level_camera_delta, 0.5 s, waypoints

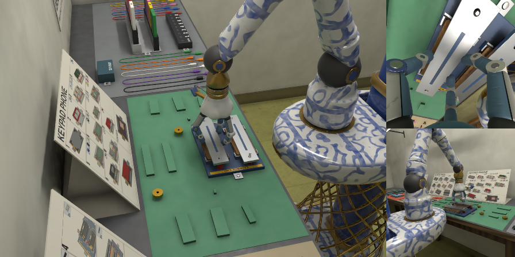R 61 717 877, 1 100 1, 97 -1 22, 49, tips 0 -41 147, 25 14 145, -24 14 146. Base. Camera 768, -1 62 79, 100 1 0

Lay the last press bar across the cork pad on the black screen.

R500509500500500500485t500508498i499495499m501495499 B500500500
